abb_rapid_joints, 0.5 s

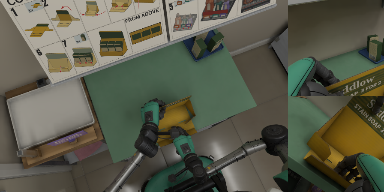R joints 40 28 -91 120 -22 -95 91, 359 0 0, 33 -3 -94, 94 -5 33, 73, tips 15 4 125, 21 90 125, 4 94 125, -12 90 122, -27 89 109. L joints 51 47 -59 122 34 -51 72, 490 10 166, 11 -54 -83, -97 12 -21, 0, tips 15 -41 124, 21 -53 126, 5 -51 124, -13 -49 120, -28 -50 109. Torso joints 271. Base. Camera 327 168 1134, 24 -11 -97, -42 -91 0
T_ROB_R: MoveAbsJ [39.9,28.3,-91.1,120.5,-22.3,-95.3,91.3], vmax, fine, tool0;
T_ROB_R: g_MoveTo 72.9;
T_ROB_R: Set_thumb [15.2,4.4,124.6];
T_ROB_R: Set_index [21.2,90.4,125.4];
T_ROB_R: Set_middle [3.8,94.1,125.4];
T_ROB_R: Set_ring [-12.3,89.8,121.8];
T_ROB_R: Set_little [-27.1,89.1,109.2];
T_ROB_L: MoveAbsJ [50.8,47.5,-58.6,122.0,33.8,-50.5,72.1], vmax, fine, tool0;
T_ROB_L: g_MoveTo 0.0;
T_ROB_L: Set_thumb [15.3,-41.4,123.6];
T_ROB_L: Set_index [21.1,-52.5,125.5];
T_ROB_L: Set_middle [4.6,-51.4,124.5];
T_ROB_L: Set_ring [-13.1,-48.9,120.3];
T_ROB_L: Set_little [-27.8,-50.1,109.2];
Set_torso [271.1];
Set_base [0.0,0.0,0.0];

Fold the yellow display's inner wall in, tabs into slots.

T_ROB_R: MoveAbsJ [37.9,28.2,-92.6,122.3,-24.3,-97.5,91.6], vmax, fine, tool0;
T_ROB_R: g_MoveTo 57.6;
T_ROB_R: Set_thumb [15.3,4.5,124.6];
T_ROB_R: Set_index [21.2,88.4,125.4];
T_ROB_R: Set_middle [4.4,84.9,125.9];
T_ROB_R: Set_ring [-12.3,90.0,121.8];
T_ROB_R: Set_little [-27.2,91.6,108.1];
T_ROB_L: MoveAbsJ [48.6,49.1,-58.5,126.0,31.7,-51.9,74.2], vmax, fine, tool0;
T_ROB_L: Set_thumb [14.8,-72.7,107.4];
T_ROB_L: Set_index [18.4,-23.9,108.7];
T_ROB_L: Set_middle [4.6,-45.8,121.5];
T_ROB_L: Set_ring [-11.5,-42.6,116.9];
Set_base [-0.1,0.0,0.0];
